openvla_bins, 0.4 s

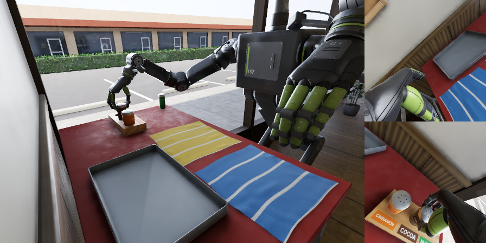R -286 -71 872, 5 91 42, -80 28 -52, 37, tips 16 21 124, 22 72 126, 4 74 125, -12 67 122, -28 69 109. L 201 8 316, 4 92 39, 85 -23 47, 96, tips 15 12 123, 21 -106 124, 4 -106 125, -13 -107 122, -28 -104 102. Base. Camera 1158, -4 -92 -38

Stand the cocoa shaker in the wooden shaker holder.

128 135 131 128 128 128 58 128 128 128 128 128 128 128 128 128 128 128 128 128 128 128 128 128 128 128 128 128 255 128 128 128 128 128 128 128 128 128 128 128 128 128 128 128 128 128 128
